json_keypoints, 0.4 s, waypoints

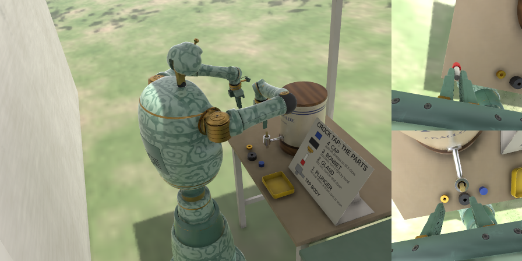R 451 -39 193, 0 1 -100, -30 -95 0, 48. L 503 212 173, 9 -3 -100, -31 -95 0, 11. Base. Camera -660 -1300 1341, 41 72 -56, 82 -56 -13
{"right": {"points": [451.3, -39.6, 313.0, 461.4, -6.5, 193.2, 440.8, -71.3, 192.9]}, "left": {"points": [492.3, 215.4, 292.6, 498.2, 197.1, 173.1, 507.7, 226.3, 173.1]}, "base": [0.0, 0.0, 0.000]}

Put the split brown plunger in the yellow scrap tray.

{"right": {"points": [460.1, -59.2, 268.2, 470.0, -26.8, 148.2, 449.4, -91.6, 148.3]}, "left": {"points": [492.3, 215.9, 292.4, 499.9, 202.6, 173.0, 506.1, 221.8, 173.0]}, "base": [0.0, 0.1, 0.000]}
